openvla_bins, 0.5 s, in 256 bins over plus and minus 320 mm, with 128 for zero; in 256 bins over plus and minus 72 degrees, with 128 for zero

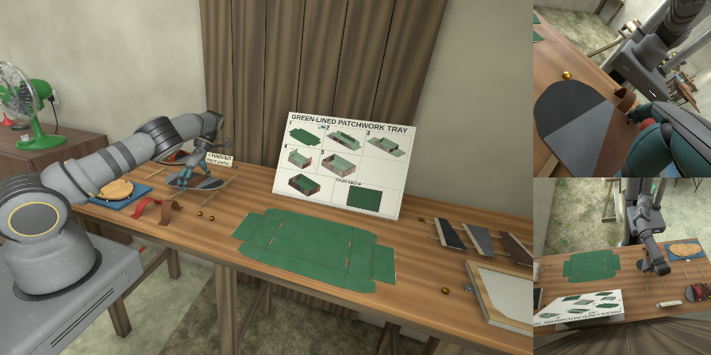R -239 17 902, -4 90 44, -56 34 -76, 81, tips 14 -20 98, 17 95 101, 3 97 101. Base. Camera 486, 3 -89 -45

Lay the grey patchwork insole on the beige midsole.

102 126 130 122 180 155 255 128 128 128 128 128 128 128 128 128 128 128 128
